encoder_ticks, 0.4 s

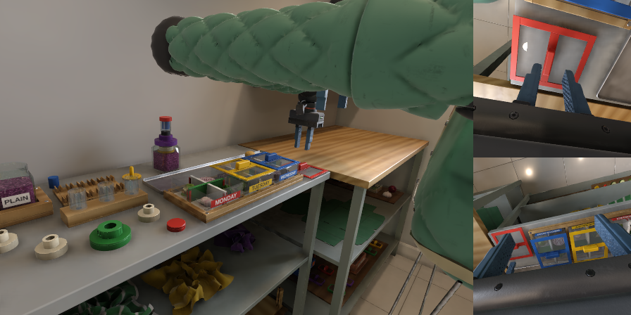R joints 99 37 -78 144 -73 95 -72, 410 -62 1109, 0 0 -100, 0 100 0, 110. L joints 93 4 -97 103 91 -83 9, 582 -253 938, 0 1 -100, 100 0 0, 30. Torso joints 647. Base. Camera 112 603 1164, 65 -71 -29, -73 -69 6
3171,2474,1157,3683,1223,3125,1224,110,3102,2092,942,3220,3080,1102,2152,30,647,0,0,2048

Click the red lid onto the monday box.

3170,2473,1156,3684,1221,3124,1225,110,3084,2074,920,3204,3058,1125,2157,30,648,0,0,2048
